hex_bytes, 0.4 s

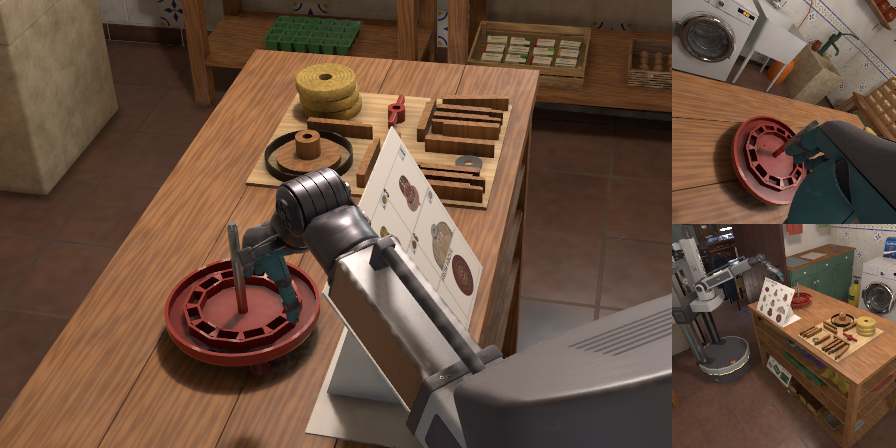R -132 913 1127, 0 100 0, -52 0 86, 93, tips 15 -10 122, 21 103 119, 4 105 123, -13 105 119, -28 101 98. Base. Camera 1137, -3 58 81, 100 5 0

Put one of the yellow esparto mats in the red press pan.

7FC7FD66D800800800000800800800800800800800800800800800800800800800800800800
